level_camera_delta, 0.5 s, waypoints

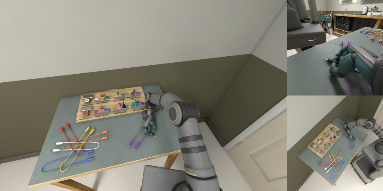R 51 653 323, 43 73 -53, -78 0 -63, 2, tips 13 28 90, 15 47 92, 5 37 53. Base. Camera 653, 0 71 70, 100 0 0

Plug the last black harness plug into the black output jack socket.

R500500500500500500505t500496500i500502500m500500500 B500500500
